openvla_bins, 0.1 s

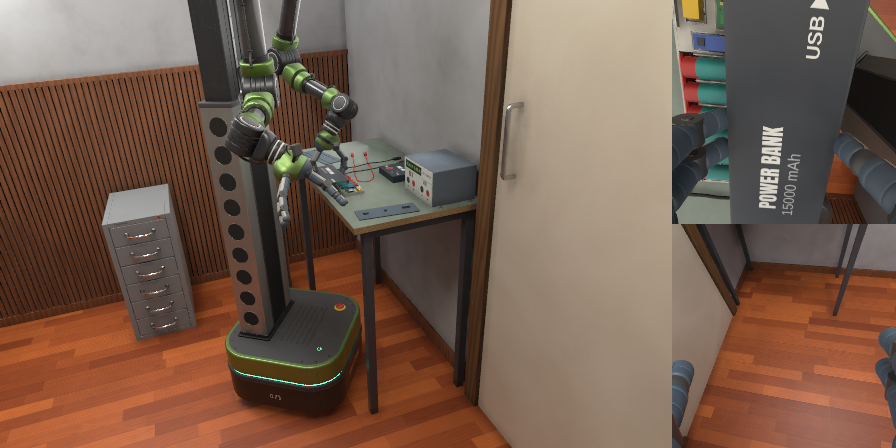R -50 -34 1072, 45 84 -31, -84 28 -46, 126, tips 0 -75 146, 12 74 147, -12 74 147. L -23 -185 1734, 7 90 43, -94 20 -26, 71, tips 0 43 145, 12 -45 147, -12 -45 146. Base. Camera 648, -6 -90 -43

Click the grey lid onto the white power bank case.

128 128 128 128 128 128 255 128 128 128 128 128 128 128 128 128 138 129 131 128 128 128 113 128 128 128 128 128 128 128 128 128 128 128 128
